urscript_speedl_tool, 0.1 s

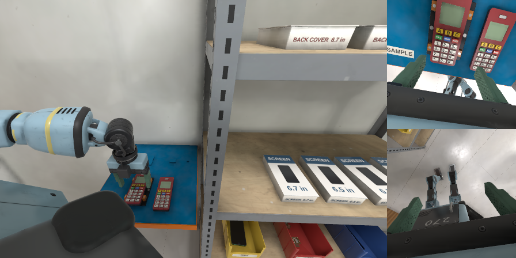R 223 188 -38, 0 100 -1, 78 0 -63, 110. L -205 446 364, 0 100 0, 100 0 -5, 85. Base. Head 39 32. Camera 546, 0 52 85, 100 0 0

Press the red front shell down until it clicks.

speedl(in_tool([0.000, 0.000, 0.000, 0.00, 0.00, 0.00]), a=5) # right
rq_move(0) # right
speedl(in_tool([-0.044, 0.018, -0.066, 0.00, 0.00, 0.00]), a=5) # left
rq_move(58) # left
set_base([0.000, 0.000, 0.00])
set_head([0.00, 0.00])
